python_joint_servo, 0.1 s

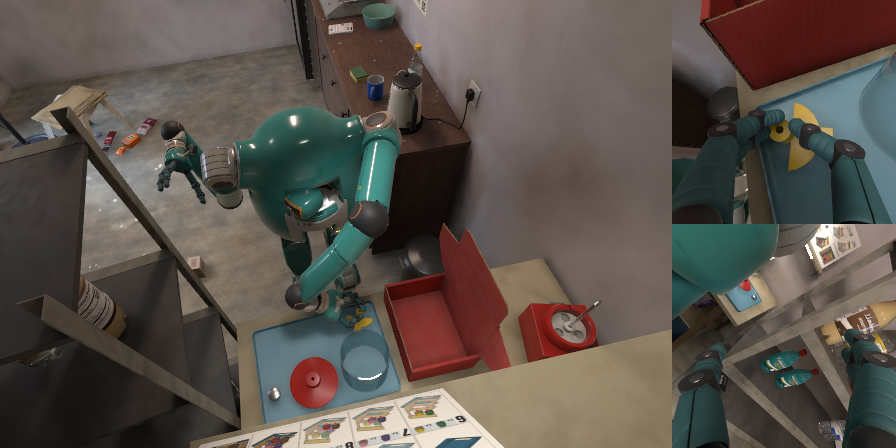R joints -13 5 144 138 147 -115 10, 1 -375 301, 97 5 -23, 22 -47 86, 126, tips 0 -75 146, 12 74 147, -12 74 147. L joints 113 2 -120 76 -76 90 63, 407 54 36, 10 71 -69, 92 -34 -21, 10, tips 0 13 144, 12 -7 142, -12 -21 147. Torso joints 472. Base. Camera 849 -73 1132, -58 11 -81, 26 97 -6
right.servo_j([-0.227, 0.084, 2.510, 2.413, 2.559, -2.007, 0.172])
right.gripper.move(0.126)
right.move_thumb(0.000, -0.075, 0.146)
right.move_index(0.012, 0.074, 0.147)
right.move_middle(-0.012, 0.074, 0.147)
left.servo_j([1.967, 0.043, -2.100, 1.332, -1.334, 1.568, 1.104])
left.gripper.move(0.010)
left.move_thumb(0.000, 0.013, 0.144)
left.move_index(0.012, -0.007, 0.142)
left.move_middle(-0.012, -0.021, 0.147)
torso.move(0.472)
base.move(0.000, 0.000, 0.000)

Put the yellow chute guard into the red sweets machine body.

left.servo_j([1.990, 0.051, -2.094, 1.370, -1.350, 1.561, 1.094])
left.gripper.move(0.000)
left.move_thumb(0.000, 0.004, 0.139)
left.move_middle(-0.012, -0.003, 0.141)
